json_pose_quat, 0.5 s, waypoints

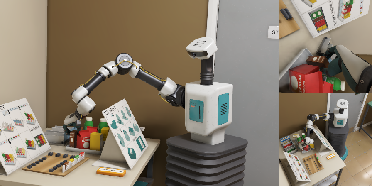R 441 -548 945, -45 -29 -85, 55 -83 0, 34, tips 15 22 124, 24 71 125, 6 71 125, -10 40 66, -21 39 59. Base. Camera 1615 1119 1470, -70 -70 -14, -71 70 5
{"arm": {"position": [0.441, -0.548, 0.945], "rotation": [0.078, 0.920, 0.278, -0.266], "gripper": 0.034, "thumb": [0.015, 0.022, 0.124], "index": [0.024, 0.071, 0.125], "middle": [0.006, 0.071, 0.125], "ring": [-0.010, 0.040, 0.066], "little": [-0.021, 0.039, 0.059]}, "base": [0.000, 0.000, 0.000]}

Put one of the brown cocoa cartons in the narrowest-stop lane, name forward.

{"arm": {"rotation": [0.075, 0.919, 0.280, -0.268], "gripper": 0.024, "thumb": [0.015, 0.028, 0.124], "index": [0.024, 0.066, 0.125], "middle": [0.006, 0.067, 0.125]}, "base": [-0.001, 0.000, -0.001]}
